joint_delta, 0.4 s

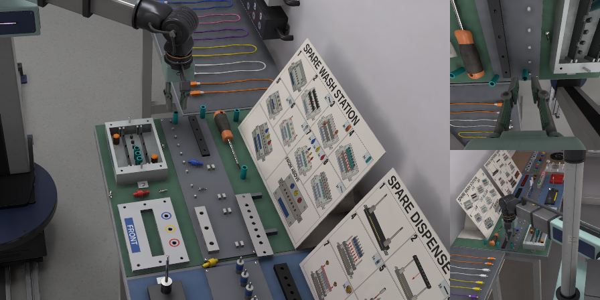R joints -55 86 97 97 0 -86 54, 425 533 71, 0 0 -100, 1 -100 0, 24. Torso joints 699. Base. Camera 1760 216 1137, -71 25 -66, 25 96 9

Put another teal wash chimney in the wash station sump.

R501486501501501514499500 B500500500
